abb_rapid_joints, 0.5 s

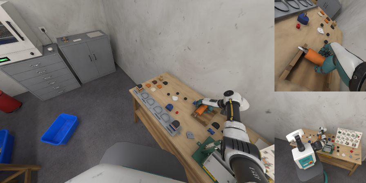R joints 35 32 58 59 -80 -66, 534 -419 38, 0 0 -100, 66 75 0, 50, tips 15 14 124, 21 79 125, 4 80 126, -13 80 121, -27 82 109. Torso joints 388. Base. Camera 76 10 687, 64 13 -76, 19 -98 -1
MoveAbsJ [35.5,31.7,57.7,59.2,-80.4,-66.2], vmax, fine, tool0;
g_MoveTo 50.4;
Set_thumb [14.7,14.0,124.2];
Set_index [21.2,79.1,125.4];
Set_middle [4.2,79.6,125.7];
Set_ring [-12.6,79.7,121.3];
Set_little [-27.3,82.3,109.4];
Set_torso [388.0];
Set_base [0.0,0.0,0.0];

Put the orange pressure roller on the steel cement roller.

g_MoveTo 21.0;
Set_thumb [14.7,27.0,124.2];
Set_index [21.2,66.1,125.5];
Set_middle [4.2,67.4,125.5];
Set_ring [-12.6,68.3,121.5];
Set_little [-27.4,69.0,109.6];
Set_base [0.1,0.0,0.0];
